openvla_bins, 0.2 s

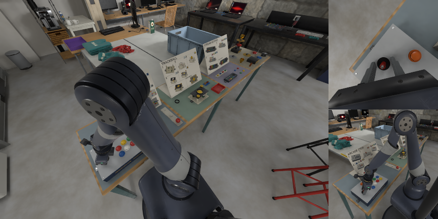R -318 258 621, -33 63 70, -11 -76 64, 43. Camera 711, 0 -64 -77

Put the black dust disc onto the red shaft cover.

128 128 128 128 128 128 110
